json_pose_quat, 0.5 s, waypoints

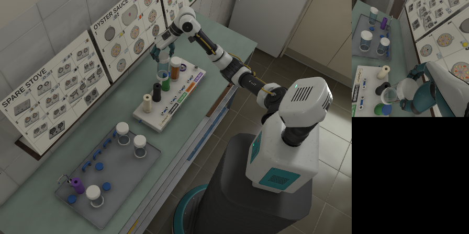R 520 -431 335, 0 0 -100, 78 63 0, 50, tips 15 14 125, 24 78 125, 6 80 125, -10 43 56, -22 42 50. Base. Camera 296 550 1485, 7 -51 -86, -97 -25 8
{"arm": {"position": [0.520, -0.431, 0.335], "rotation": [0.003, -0.432, -0.902, 0.000], "gripper": 0.050, "thumb": [0.015, 0.014, 0.125], "index": [0.024, 0.078, 0.125], "middle": [0.006, 0.080, 0.125], "ring": [-0.010, 0.043, 0.056], "little": [-0.022, 0.042, 0.050]}, "base": [0.000, 0.000, 0.000]}

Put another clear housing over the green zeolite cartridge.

{"arm": {"position": [0.521, -0.428, 0.336], "rotation": [0.002, -0.432, -0.902, 0.001], "gripper": 0.035, "thumb": [0.016, 0.035, 0.121], "index": [0.023, 0.068, 0.125], "middle": [0.006, 0.068, 0.123], "little": [-0.021, 0.041, 0.051]}, "base": [-0.002, -0.030, -0.032]}
